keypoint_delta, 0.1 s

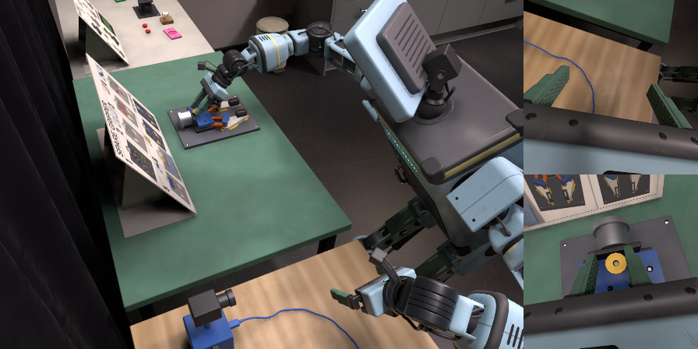R -216 862 1201, -66 69 -29, -41 0 91, 38. L 217 778 471, -34 71 62, 87 0 48, 110. Base. Camera 938, 1 70 71, 100 -1 0

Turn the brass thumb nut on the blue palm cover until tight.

R516505489502503505506504496 L501500500500499499500499499 B500500499
